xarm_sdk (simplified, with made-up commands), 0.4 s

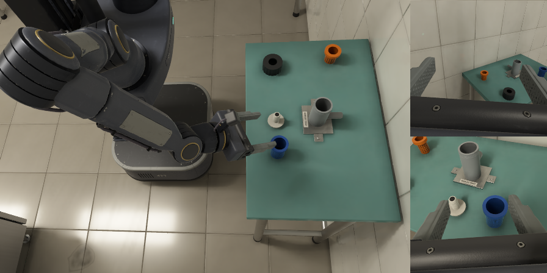R 444 -361 956, 78 35 -52, 40 -92 -1, 75. L 315 237 1181, 81 -58 -7, -58 -81 -4, 110. Base. Camera 399 -706 1721, -11 39 -91, 99 3 -11
right.set_servo_cartesian([443.7, -361.2, 955.9, -178.9, -58.5, 22.6])
right.set_gripper_position(582)
left.set_servo_cartesian([314.9, 236.9, 1180.7, -153.9, -85.4, -61.6])
left.set_gripper_position(850)
base.move(0.0, 0.0, 0.0)

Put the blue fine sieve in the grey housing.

right.set_servo_cartesian([453.1, -379.0, 935.8, -179.8, -53.9, 14.7])
left.set_servo_cartesian([315.0, 236.8, 1180.7, -153.6, -85.5, -61.9])
base.move(0.0, 0.1, 0.0)
